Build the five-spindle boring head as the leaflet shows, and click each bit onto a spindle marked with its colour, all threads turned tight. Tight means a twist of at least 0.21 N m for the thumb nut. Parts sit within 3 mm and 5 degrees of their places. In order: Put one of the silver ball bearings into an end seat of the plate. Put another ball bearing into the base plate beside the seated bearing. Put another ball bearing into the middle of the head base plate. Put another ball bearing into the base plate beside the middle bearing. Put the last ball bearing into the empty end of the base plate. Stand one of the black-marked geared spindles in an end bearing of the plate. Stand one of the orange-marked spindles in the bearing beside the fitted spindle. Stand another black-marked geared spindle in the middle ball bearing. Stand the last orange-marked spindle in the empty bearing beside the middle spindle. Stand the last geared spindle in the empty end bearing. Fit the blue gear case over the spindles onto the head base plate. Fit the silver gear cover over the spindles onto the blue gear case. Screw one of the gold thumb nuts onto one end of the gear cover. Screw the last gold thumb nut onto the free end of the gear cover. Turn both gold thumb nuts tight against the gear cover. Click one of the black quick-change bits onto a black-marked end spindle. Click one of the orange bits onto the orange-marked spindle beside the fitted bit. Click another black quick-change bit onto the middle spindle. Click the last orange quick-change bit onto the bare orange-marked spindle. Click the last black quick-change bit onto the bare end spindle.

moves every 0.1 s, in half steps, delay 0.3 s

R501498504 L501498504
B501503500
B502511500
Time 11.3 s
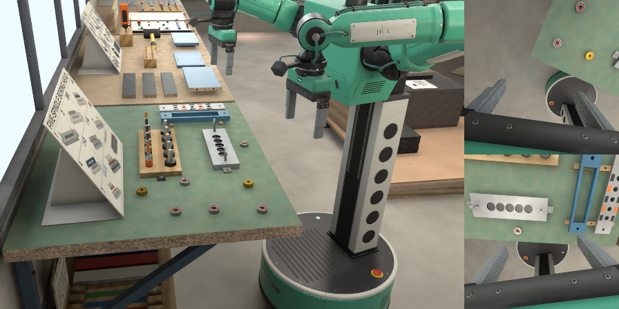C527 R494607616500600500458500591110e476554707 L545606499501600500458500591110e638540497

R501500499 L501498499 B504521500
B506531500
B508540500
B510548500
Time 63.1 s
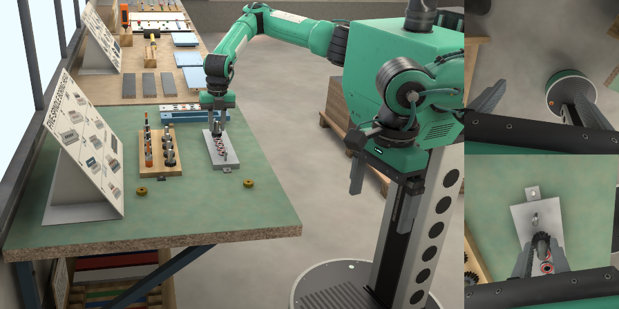C527 R492655603500600500598500519027e525579688 L565606414501600500458500591110e658540412

R493434498
R476430494e492478491
R451444487e476472473
R429466480500500500503
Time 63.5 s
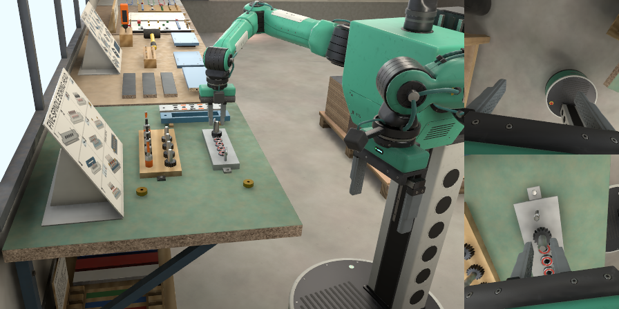C527 R491648603500600500598500519027e525578688 L565606414501600500458500591110e658540412

R416488478
R409504479
R408512478
R412518477
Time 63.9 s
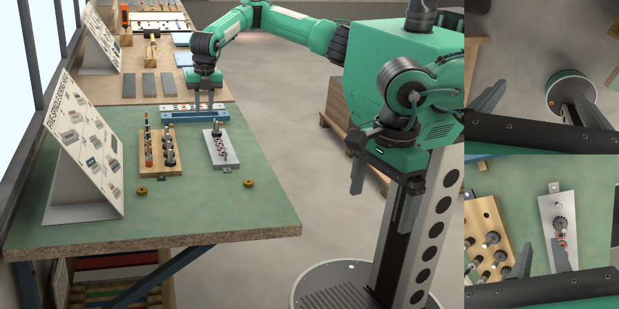C527 R479637600500600500598500519030e521574684 L565606414501600500458500591110e658540412

R419522478e461496444
R439526485
R468528494
R489524499
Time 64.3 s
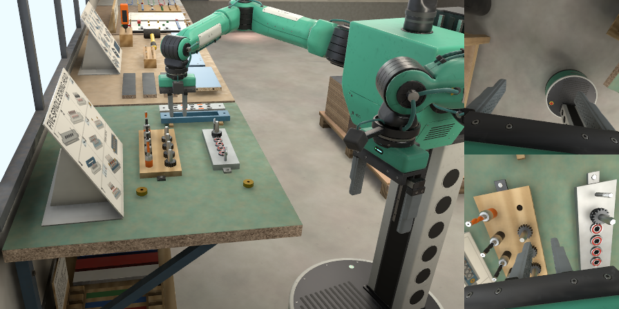C527 R459641595501600500598499519030e512573672 L565606414501600500458500591110e658540412

R499510501
hold
hold
hold
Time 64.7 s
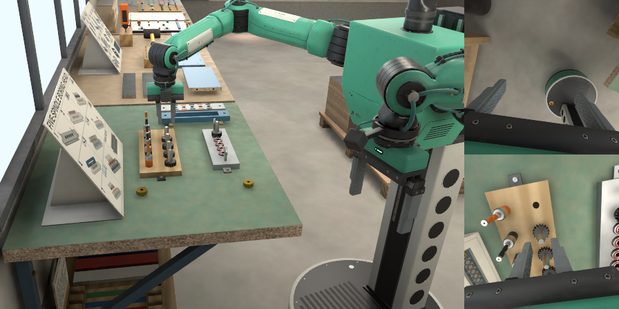C527 R452646593501600500598499519030e507573666 L565606414501600500458500591110e658540412

R501502501500506500500
R501506501500512500500
R503512500500518500500
R503518500500524500500
R501526501500520500500
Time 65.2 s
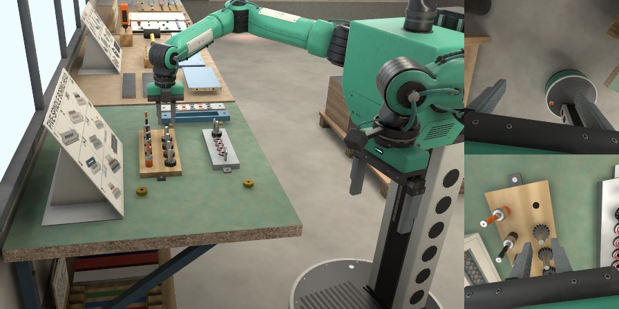C527 R452646593500600500599500517030e507574666 L565606414501600500458500591110e658540412

R501530501500514500500
R503528500
R503522500
R503512500
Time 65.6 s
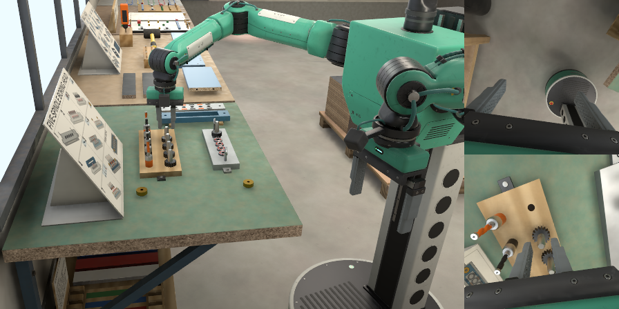C527 R452652593501600500600499501030e507576665 L565606414501600500458500591110e658540412

hold
R501498501
R501498501501500501470
hold
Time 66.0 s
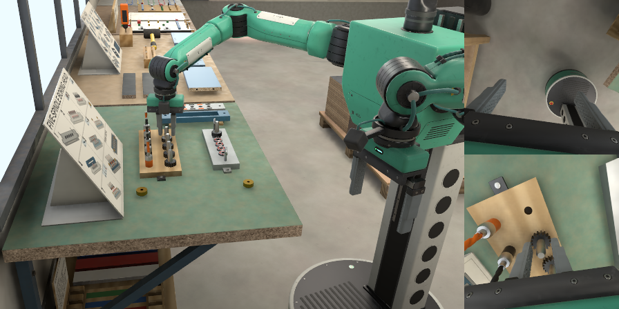C527 R452656593501600500600499499030e506577665 L565606414501600500458500591110e658540412

hold
hold
R501490501
R501474501
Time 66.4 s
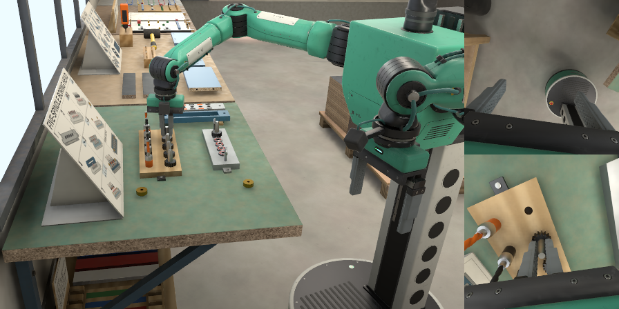C527 R452656593500600501600500499013e506577665 L565606414501600500458500591110e658540412

R514458501499498501500
R534448502500496500500
R558446505500492500500e521478530
R582450505499490499500e526480535
R595458507499488499500
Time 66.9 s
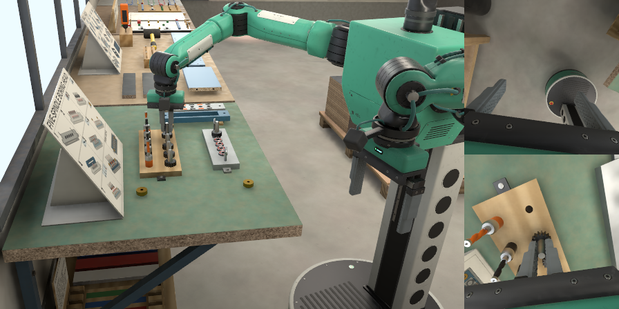C527 R453651593500600500600500500013e507576666 L565606414501600500458500591110e658540412

R597464507500486500500
R597470507501486499500
R597482507500488497500
R585504505499490499500
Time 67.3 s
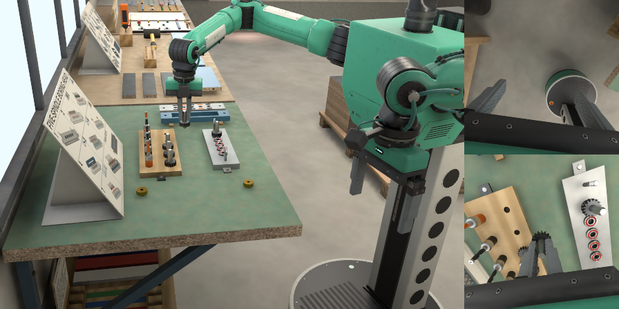C527 R469641594500600500600500507013e514572675 L565606414501600500458500591110e658540412

R561530505500492500500
R535542503501496499500e499508499
R514540501e496504498
R506528500e495502494
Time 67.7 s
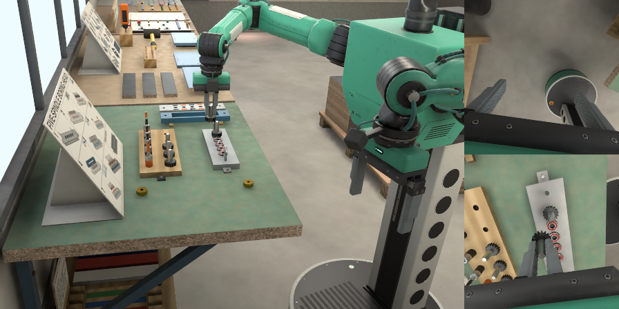C527 R489638595499600500599501517013e520574682 L565606414501600500458500591110e658540412

hold
hold
hold
hold
